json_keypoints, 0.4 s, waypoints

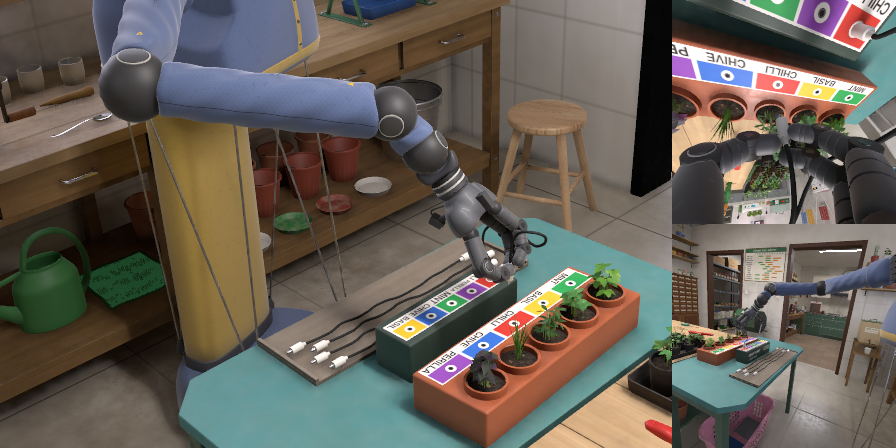R 942 -454 972, 58 13 -81, 0 99 16, 1, tips 0 -15 159, 15 13 162, -15 5 158. Base. Camera 1501 -1843 1878, -49 73 -47, 85 52 -7
{"arm": {"points": [872.5, -469.7, 1068.4, 941.5, -464.5, 969.8, 941.6, -443.4, 973.3], "thumb": [0.0, -15.0, 158.8], "index": [15.2, 13.1, 161.6], "middle": [-15.2, 4.5, 157.6]}, "base": [0.0, 0.0, 0.000]}

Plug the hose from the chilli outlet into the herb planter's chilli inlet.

{"arm": {"points": [877.7, -466.2, 1001.1, 949.2, -458.8, 904.5, 948.9, -439.0, 907.9], "thumb": [0.0, -8.7, 155.3], "index": [15.2, 4.6, 157.9], "middle": [-15.2, 5.3, 157.8]}, "base": [0.1, 0.1, 0.000]}
